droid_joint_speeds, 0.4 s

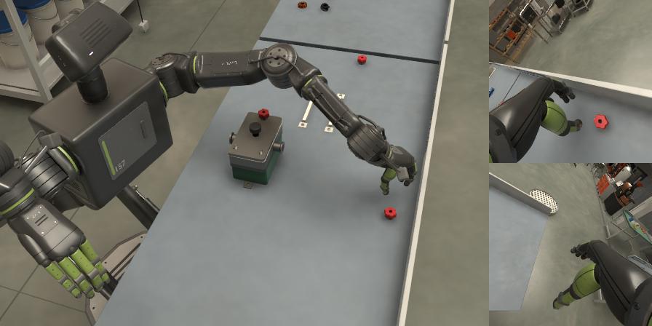R joints 138 69 -83 102 -82 106 -146, 379 -359 354, 0 1 -100, 100 0 0, 96, tips 15 -12 123, 21 106 124, 4 106 125, -13 107 122, -28 104 102. L joints 105 24 -122 52 79 -81 96, 662 335 70, 0 1 -100, -38 -92 -1, 45, tips 15 -17 125, 24 -76 125, 6 -77 125, -10 -40 66, -22 -39 59. Torso joints 283. Base. Camera 941 -569 1092, -45 53 -72, 80 59 -7

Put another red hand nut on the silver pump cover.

[0.00, -0.01, 0.00, 0.00, 0.00, 0.00, 0.00, 0.00, 0.000, 0.000, 0.000, 0.000, 0.000, 0.000, 0.000, 0.000, 0.000, 0.000, 0.000, 0.000, 0.000, 0.000, 0.000, -0.01, 0.00, 0.00, -0.02, 0.00, 0.00, -0.01, 0.54, 0.000, 0.000, 0.000, 0.000, 0.000, 0.000, 0.000, 0.000, 0.000, 0.000, 0.000, 0.000, 0.000, 0.000, 0.000, 0.000, 0.003, -0.034, -0.126]
